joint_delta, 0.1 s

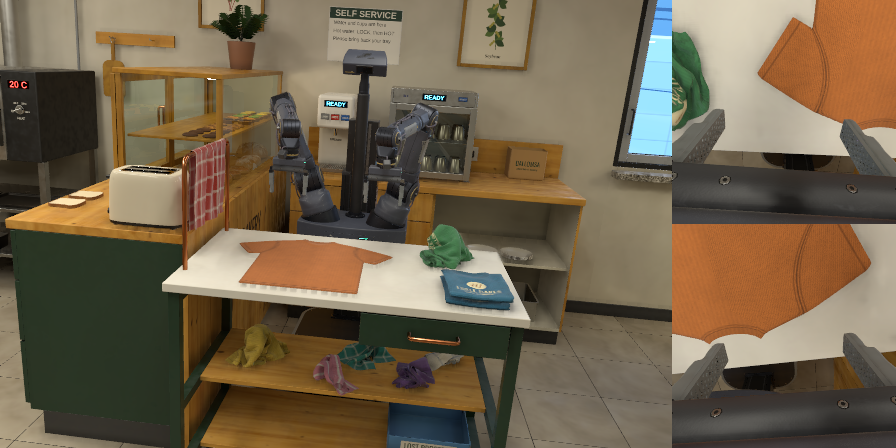R joints -6 17 8 89 -22 80 19, 449 -205 986, 0 0 -100, 0 -100 0, 110. L joints -21 25 -3 81 -18 81 22, 480 142 987, 0 0 -100, 0 -100 0, 110. Torso joints 406. Base. Camera 2513 245 1452, -96 -12 -27, -14 99 6

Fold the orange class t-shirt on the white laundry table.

B505493500
